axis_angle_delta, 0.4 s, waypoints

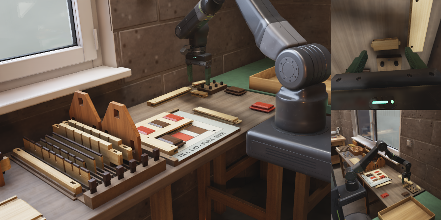R 644 -228 874, 0 1 -100, 100 3 0, 85. Base. Camera -434 1043 1359, 67 -66 -35, -71 -70 -6

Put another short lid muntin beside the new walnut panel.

position: -0.1 0.1 -4.8
base: 0.0 0.0 0.0
